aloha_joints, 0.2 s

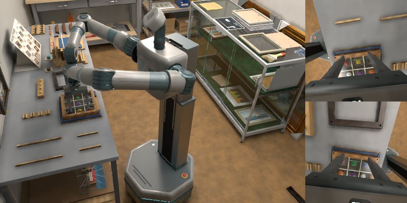R joints 118 76 -123 131 90 -83 163, 424 -415 92, 0 -4 -100, -94 34 -1, 90. L joints 107 -13 -110 83 110 -71 161, 501 -201 92, 0 4 -100, 94 -34 -1, 90. Torso joints 722. Base. Camera 942 1083 1190, -48 -61 -63, -80 60 2
[1.859, -0.233, -1.924, 1.457, 1.915, -1.239, 2.804, 0.70, 2.058, 1.328, -2.144, 2.289, 1.564, -1.452, 2.843, 0.71, 0.722, 0.000, 0.000, 0.000]

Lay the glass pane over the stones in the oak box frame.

[1.847, -0.228, -1.923, 1.471, 1.898, -1.198, 2.819, 0.70, 2.039, 1.324, -2.143, 2.279, 1.573, -1.409, 2.837, 0.71, 0.722, 0.000, 0.000, 0.000]
